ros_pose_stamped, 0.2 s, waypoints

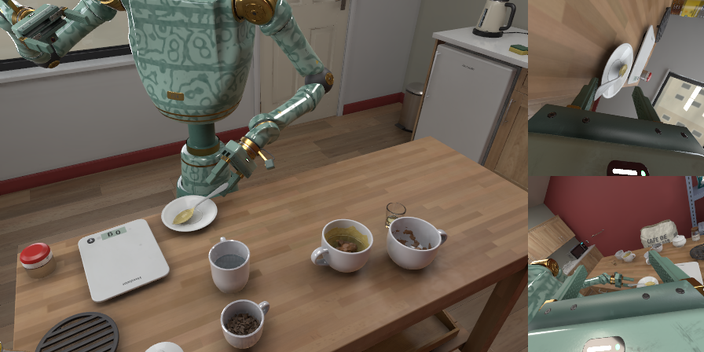R 389 -117 451, 20 98 -7, 92 -21 -34, 110. L 357 230 65, 75 -40 -53, 47 -26 85, 62. Camera 1127 630 697, -78 -27 -57, -33 95 0
right_pose: {position: {x: 0.3887, y: -0.1175, z: 0.4508}, orientation: {x: -0.636, y: -0.360, z: -0.445, w: 0.517}}
right_gripper: {position: 0.1100}
left_pose: {position: {x: 0.3567, y: 0.2303, z: 0.0652}, orientation: {x: 0.753, y: 0.447, z: 0.251, w: 0.413}}
left_gripper: {position: 0.0618}

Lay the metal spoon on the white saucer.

right_pose: {position: {x: 0.3887, y: -0.1175, z: 0.4509}, orientation: {x: -0.636, y: -0.360, z: -0.446, w: 0.517}}
left_pose: {position: {x: 0.3490, y: 0.2349, z: 0.0479}, orientation: {x: 0.754, y: 0.445, z: 0.251, w: 0.412}}
